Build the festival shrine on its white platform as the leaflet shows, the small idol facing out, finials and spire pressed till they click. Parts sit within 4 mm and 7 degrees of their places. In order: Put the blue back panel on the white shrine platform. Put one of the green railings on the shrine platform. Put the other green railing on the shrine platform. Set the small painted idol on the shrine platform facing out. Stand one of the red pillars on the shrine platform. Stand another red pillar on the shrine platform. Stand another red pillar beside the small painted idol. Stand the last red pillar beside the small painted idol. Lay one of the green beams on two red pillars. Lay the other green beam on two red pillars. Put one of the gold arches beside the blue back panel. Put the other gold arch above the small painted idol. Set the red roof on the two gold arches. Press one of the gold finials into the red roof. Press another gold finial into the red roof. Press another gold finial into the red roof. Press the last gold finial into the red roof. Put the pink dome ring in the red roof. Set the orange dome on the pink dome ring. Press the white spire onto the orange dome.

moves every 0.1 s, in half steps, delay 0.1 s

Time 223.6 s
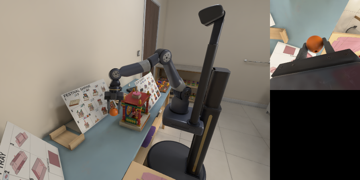C523 R472606416501594466600501505050e547527467

R546440571501480498500
R546442573500478500500
R547444576500478500500
R549448577501478498500
R549452577501478498500
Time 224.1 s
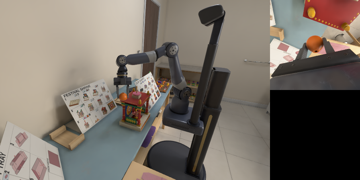C523 R484590435508594466597501525050e560517478

R549454580503480499500
R548456582502480501500
R550456583500478500500
R551456581501478498500
R549460580501480498500
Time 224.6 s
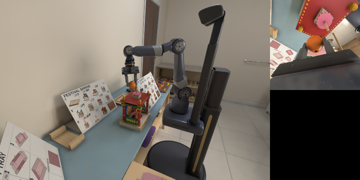C523 R498577457514594469590501544050e573511485

R545468575503480499500
R529502548503484499500
R512532522501488498500
R503528507
hold
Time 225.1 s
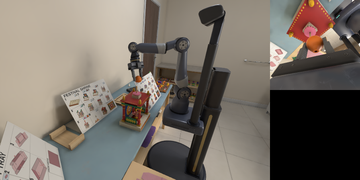C523 R507574472519594472582500557051e580510488

hold
hold
R497500486
R494504472
R494506468
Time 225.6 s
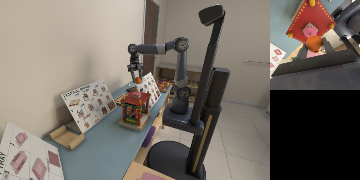C523 R507576470520594472581500558050e579510488

R495504471497500501500
R497506482
R500512493
R503516499
R502518501
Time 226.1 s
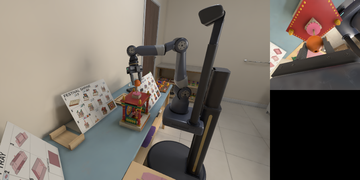C523 R505579464520594472581500558050e578510487

R501526503
R501536503
R502544501
R502544501
R501536503
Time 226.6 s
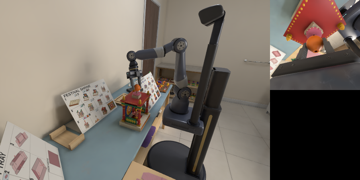C523 R506589464520594471581500558050e576510487

R501526503
R502512501
R502502501
hold
hold
R502500501500500500517
